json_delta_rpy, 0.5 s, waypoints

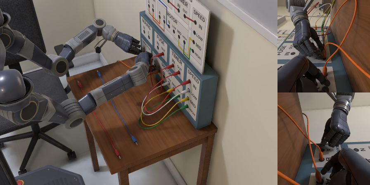R 681 101 76, 75 21 -62, -5 96 27, 11, tips 15 29 125, 15 66 125, 6 43 73, -10 40 65, -22 39 59. L 678 223 70, 79 -20 -58, 5 96 -26, 0, tips 11 -38 122, 20 -53 126, 6 -44 71, -10 -40 63, -22 -40 57. Base. Camera 137 -1064 1120, 27 67 -69, 91 -41 -3

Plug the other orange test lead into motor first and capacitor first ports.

{"right": {"position": {"x": -7.5, "y": 1.1, "z": -4.1}, "rotation": {"roll": -0.1, "pitch": 0.0, "yaw": -1.0}, "grip": 0.10, "thumb": {"thumb_x": -0.4, "thumb_y": 0.4, "thumb_z": -0.2}, "index": {"index_x": 0.0, "index_y": -2.0, "index_z": 1.0}, "middle": {"middle_x": 0.0, "middle_y": 0.0, "middle_z": 2.0}, "ring": {"ring_x": 0.0, "ring_y": 0.0, "ring_z": 1.4}, "little": {"little_x": 0.3, "little_y": 0.0, "little_z": 0.5}}, "left": {"position": {"x": -6.9, "y": -0.9, "z": 1.2}, "rotation": {"roll": -0.1, "pitch": 1.0, "yaw": 1.5}, "grip": 0.11, "thumb": {"thumb_x": 2.3, "thumb_y": 9.5, "thumb_z": 1.8}, "index": {"index_x": -2.7, "index_y": -11.2, "index_z": -0.2}, "middle": {"middle_x": 0.0, "middle_y": -0.2, "middle_z": 2.2}, "ring": {"ring_x": 0.0, "ring_y": 0.0, "ring_z": 2.0}, "little": {"little_x": 0.0, "little_y": 1.0, "little_z": 2.5}}}
